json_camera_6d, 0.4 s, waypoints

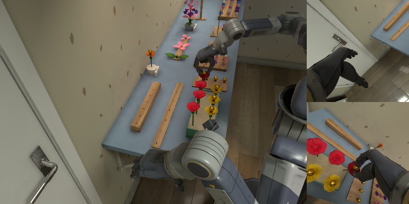R 242 -146 1112, 14 71 69, -94 -12 32, 20, tips 14 29 124, 24 66 125, 5 64 125, -10 42 56, -22 41 51. L 19 197 619, 7 73 68, 84 33 -43, 96, tips 15 12 123, 21 -106 124, 4 -106 125, -13 -107 122, -28 -104 102. Base. Camera 872, -6 -73 -69
{"right": {"position": [0.242, -0.146, 1.112], "rotation": [-0.315, 0.691, -0.650, -0.938, -0.123, 0.324], "gripper": 0.020, "thumb": [0.014, 0.029, 0.124], "index": [0.024, 0.066, 0.125], "middle": [0.005, 0.064, 0.125], "ring": [-0.010, 0.042, 0.056], "little": [-0.022, 0.041, 0.051]}, "left": {"position": [0.019, 0.197, 0.619], "rotation": [0.543, -0.601, 0.586, 0.837, 0.333, -0.434], "gripper": 0.096, "thumb": [0.015, 0.012, 0.123], "index": [0.021, -0.106, 0.124], "middle": [0.004, -0.106, 0.125], "ring": [-0.013, -0.107, 0.122], "little": [-0.028, -0.104, 0.102]}, "base": [0.000, 0.000, 0.000]}

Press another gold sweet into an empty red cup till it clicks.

{"right": {"position": [0.243, -0.170, 1.100], "rotation": [-0.315, 0.692, -0.650, -0.938, -0.123, 0.323], "gripper": 0.028, "thumb": [0.015, 0.025, 0.124], "index": [0.024, 0.069, 0.125], "middle": [0.006, 0.068, 0.125], "ring": [-0.010, 0.040, 0.062], "little": [-0.021, 0.039, 0.058]}, "left": {"position": [0.019, 0.197, 0.619], "rotation": [0.543, -0.602, 0.585, 0.837, 0.333, -0.434], "gripper": 0.096, "thumb": [0.015, 0.012, 0.123], "index": [0.021, -0.106, 0.124], "middle": [0.004, -0.106, 0.125], "ring": [-0.013, -0.107, 0.122], "little": [-0.028, -0.104, 0.102]}, "base": [0.000, 0.000, 0.000]}
